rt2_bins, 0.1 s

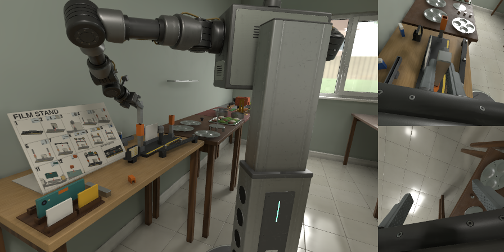R 544 -250 369, 0 0 -100, 0 100 0, 110. L 327 504 257, 72 -48 -50, -55 -83 0, 19. Camera -754 396 417, 96 -14 -23, -13 -99 4

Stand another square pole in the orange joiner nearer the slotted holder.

0 128 128 128 128 128 128 0 128 128 127 128 127 128 255
